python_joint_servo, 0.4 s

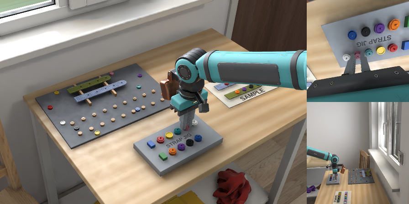R joints 5 -9 123 0 66 12, 534 -44 45, 0 0 -100, 30 95 0, 15. Base. Camera 91 809 923, 43 -64 -64, -81 -59 4
arm.servo_j([0.093, -0.153, 2.148, 0.000, 1.143, 0.211])
arm.gripper.move(0.015)
base.move(0.000, 0.000, 0.000)

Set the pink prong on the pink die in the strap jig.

arm.gripper.move(0.030)
